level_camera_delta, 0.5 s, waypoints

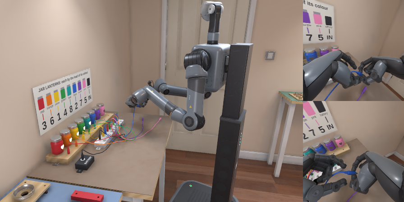R -84 509 1399, -38 71 -59, -63 27 73, 0, tips 16 35 107, 25 56 109, 6 45 63, -13 42 57. L -96 479 1368, 29 70 65, 87 8 -48, 9, tips 24 -26 124, 25 -67 124, 6 -35 75, -12 -33 68. Base. Camera 617, 0 31 95, 100 -1 0

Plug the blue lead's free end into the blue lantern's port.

R500500500t502508497i499493497m500500500r500499500 L501503502502500500499t500500500i500499500m500500500r500500500 B500500500
